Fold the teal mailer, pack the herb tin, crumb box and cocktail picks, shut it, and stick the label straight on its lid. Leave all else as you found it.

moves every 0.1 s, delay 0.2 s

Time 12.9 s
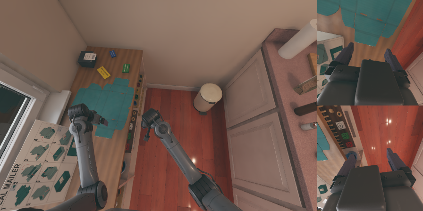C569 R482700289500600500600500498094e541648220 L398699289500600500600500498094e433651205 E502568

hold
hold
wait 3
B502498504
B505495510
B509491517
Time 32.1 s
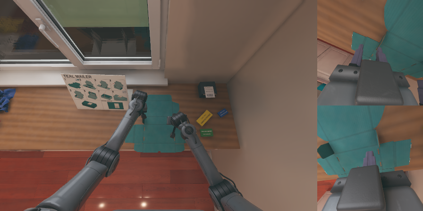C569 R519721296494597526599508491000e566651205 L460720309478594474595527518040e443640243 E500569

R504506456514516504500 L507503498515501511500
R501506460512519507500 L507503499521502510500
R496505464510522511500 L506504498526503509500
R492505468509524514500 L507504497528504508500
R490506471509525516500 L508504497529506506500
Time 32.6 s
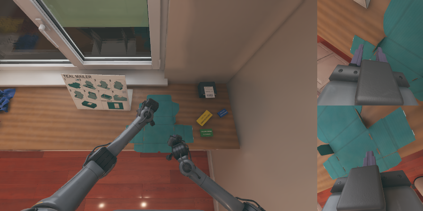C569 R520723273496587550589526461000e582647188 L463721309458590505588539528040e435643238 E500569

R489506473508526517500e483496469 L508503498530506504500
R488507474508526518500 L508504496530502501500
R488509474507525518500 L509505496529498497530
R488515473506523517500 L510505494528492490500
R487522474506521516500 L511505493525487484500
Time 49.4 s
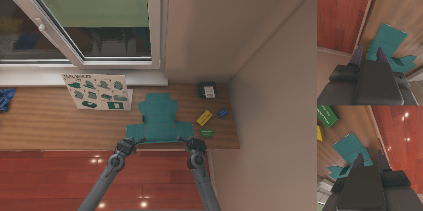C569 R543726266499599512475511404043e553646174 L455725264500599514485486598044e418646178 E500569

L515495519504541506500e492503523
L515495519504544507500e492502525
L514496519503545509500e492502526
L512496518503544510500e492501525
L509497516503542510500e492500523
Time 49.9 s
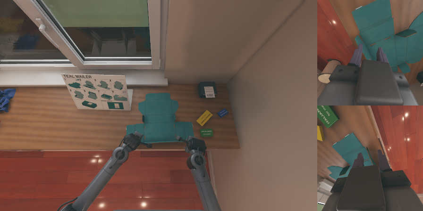C569 R543726266499599512475511404043e553646174 L463723274500598520560484578044e413648191 E500569

L506498513502537509500e493499520
L504498510502530507500e494499516
L503498507501522506500e496499511
L501500504501513504500e498499507
L500500502500505502500
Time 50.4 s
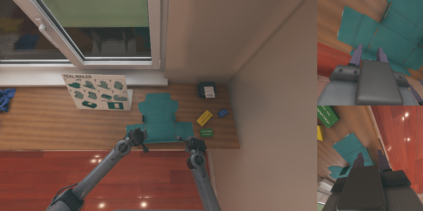C569 R543726266499599512475511404043e553646174 L467721281498597524597495525044e410647201 E500569

L500500500500501500500
hold
L500500500500500500500
L499500500
R499500499 B500499501
R498500496 L498500499500501500500 B502496504
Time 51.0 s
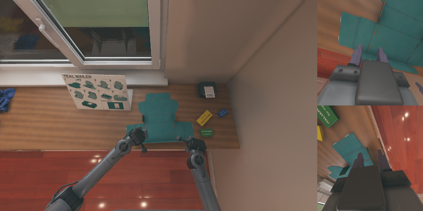C569 R543726266499599512475511404043e553646174 L467721282498597525598497520044e409647202 E500569

R497500493500501500500 L498500498 B504493507
R496500493500502500500 L498500498500502500500 B505491510
R495500492500503500500 L496500497500502500500 B505489511
R495500491 L495500496500502500500 B505489511
R496500491500502500500 L498500497500502500500 B505490510
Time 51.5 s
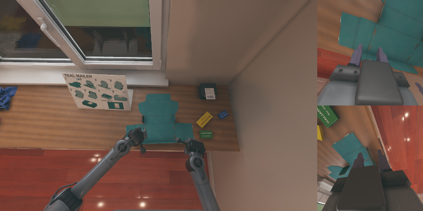C569 R541726262499599512473512404043e554645171 L465722281499597525598497518044e408647200 E500569

R496500494 L498500498500502500500 B504492508
R497500497500501500500 B503495505
L499500499
L499500500
hold
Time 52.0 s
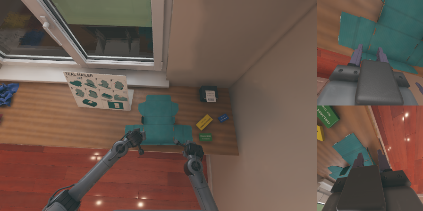C569 R540726259500599512471512405043e554644169 L464721280500597525599496515044e407647199 E500569

hold
hold
R499501502500496499500 L500501500
R498501504500491498500 L500502501
R496502509501484497500 L500504502
R494503512502478496500 L500505501
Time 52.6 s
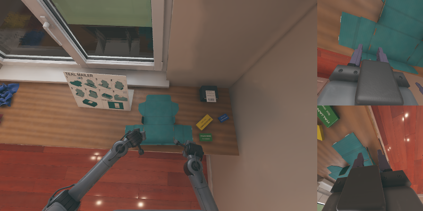C569 R539726260500599512475512404043e556645171 L464722280500597525599497515044e407647200 E500569

R493504513502473495500 L500506501
R493503514501471495500 L500507501
R493503515501470495500 L501506502
R492504515502469495500 L500506503
R492504514502469494500 L500506502
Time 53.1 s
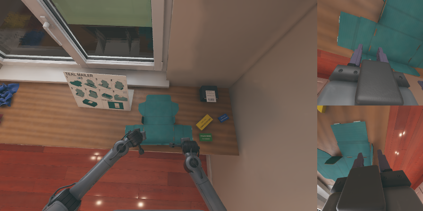C569 R536728267503599515522515404043e567648180 L464725280500597525599497515044e408647201 E500569

R492503514502469494500e520502522 L500506501
R492503515501469495500e517501521 L500506502
R492503515501469495500e513501521 L500507502
R492504514502470495500e511500520 L500507502
R492504514502471495500 L500506501
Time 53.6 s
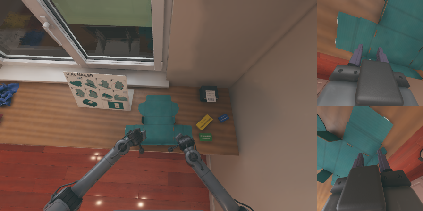C569 R531730275503598521575512434043e576649192 L464728282500597525599497515044e408647203 E500569

R492503514501472495500 L501506501
R493503513501475495500 L500506502
R495502509501482497500 L499504502
R497501505501489499460 L500502500500500500460
R498501502500495499460 L500501499500500500460
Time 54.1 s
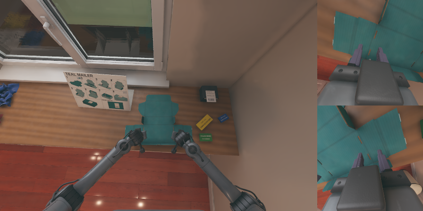C569 R527732282501597525598504481043e580648202 L464732282500597525599497515044e409647204 E500569

R500501501500499500460 L500501500500501500460
hold
R500500500500500500461 L499500500500500500500
L500500499500499500470
hold
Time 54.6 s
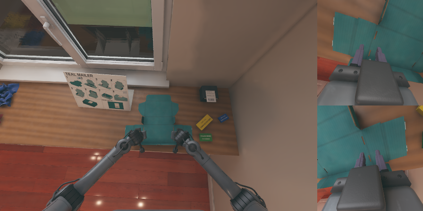C569 R526733283500597525599504488011e580648203 L464732282500597525599496514016e409647204 E500569

hold
R500500499500501500500 L499500500500499500500
R502500499500503501500 L496500500500494498500
R504500499500506502500 L491500498500486496500
R506500499500510502500 L487501495500477494500
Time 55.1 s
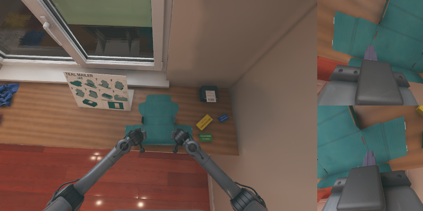C569 R526733283500597525599504487000e580648203 L464732282499597525598496517000e410648203 E500569

R507500498500513503500 L484502493500471493500
R509501496500516504500 L483503490500467492500
R511501495500519505500 L485503489500470492500
R511502494500520505500 L496501497500492498500e500500495
R510502494500520505500 L509498507500518505500
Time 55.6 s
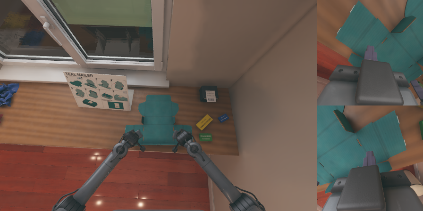C569 R531733281500597525591511460000e578649196 L455734278500597525574483566000e415648190 E500569

R510501495501521505500 L518496513501536510500
R510501494500519505500 L525497510500545512500
L528499505500548512500
R499500501500498499500 L529500502500548512500
R493499506501486496500 L528501496500548512500
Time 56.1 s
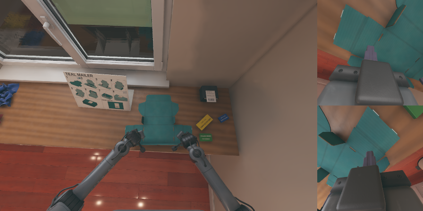C569 R536734278499597524572517433000e573649188 L464732282499597525599496516000e409647205 E500569

R489498508500478494500 L528502491499548512500e499493535
R488498508500476494500 L524504486499546512500
R488498507500477494500e511499520 L520504484500543511500
R489499503500480495500e510499518 L516505480500539510500
R490499503500482496500 L511505481499535509500
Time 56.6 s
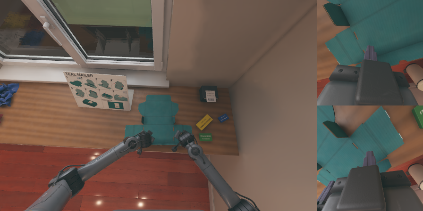C569 R531733282500597525591511460000e578649197 L478734278499597525572518433000e408644224 E500569

R491500503499484496500 L507503486499528507500
R491500502499486496500 L504502490500519505500
R492499501500488497500 L502502494500510502500
R493499500500489498500 L500501498499501500500
R493500499500489498500 L497498508500486496500
